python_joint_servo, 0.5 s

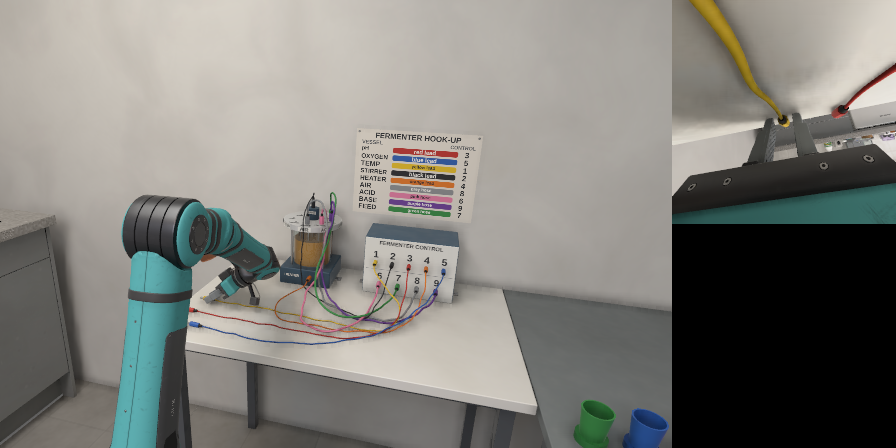R joints -9 13 110 57 69 -116, 696 280 16, -10 78 -61, -99 -12 0, 25. Camera -336 -468 652, 91 30 -30, 33 -94 4
arm.servo_j([-0.159, 0.219, 1.913, 1.002, 1.209, -2.018])
arm.gripper.move(0.025)

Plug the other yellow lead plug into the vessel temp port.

arm.servo_j([-0.159, 0.219, 1.912, 1.001, 1.210, -2.016])
arm.gripper.move(0.000)
